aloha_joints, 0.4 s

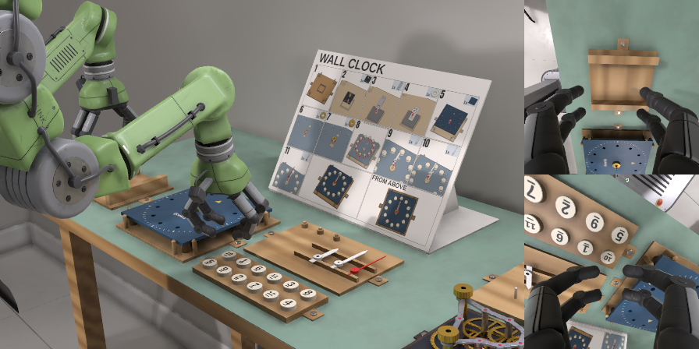R joints -14 -23 31 94 146 112 39, 408 -107 42, 15 8 -99, -47 88 0, 28, tips 18 -22 131, 18 22 131, -18 22 131, -18 -22 130. L joints 17 4 4 107 115 153 -82, 426 305 94, 0 0 -100, 100 0 0, 80, tips 18 48 147, 18 -48 147, -18 -48 146, -18 48 146. Torso joints 820. Base. Camera -297 -1075 588, 59 73 -35, 76 -64 -6
[0.300, 0.065, 0.067, 1.872, 2.014, 2.673, -1.423, 0.63, 0.018, 0.048, 0.147, 0.018, -0.048, 0.147, -0.018, -0.048, 0.146, -0.018, 0.048, 0.146, -0.236, -0.410, 0.545, 1.636, 2.549, 1.958, 0.682, 0.22, 0.018, -0.022, 0.131, 0.018, 0.022, 0.131, -0.018, 0.022, 0.131, -0.018, -0.022, 0.130, 0.820, 0.000, 0.000, 0.000]

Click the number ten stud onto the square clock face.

[0.300, 0.064, 0.067, 1.872, 2.014, 2.673, -1.423, 0.64, 0.018, 0.048, 0.147, 0.018, -0.048, 0.147, -0.018, -0.048, 0.146, -0.018, 0.048, 0.146, -0.207, -0.403, 0.517, 1.609, 2.624, 1.884, 0.531, 0.22, 0.018, -0.023, 0.131, 0.018, 0.022, 0.131, -0.018, 0.022, 0.131, -0.018, -0.022, 0.131, 0.820, 0.000, 0.000, 0.000]
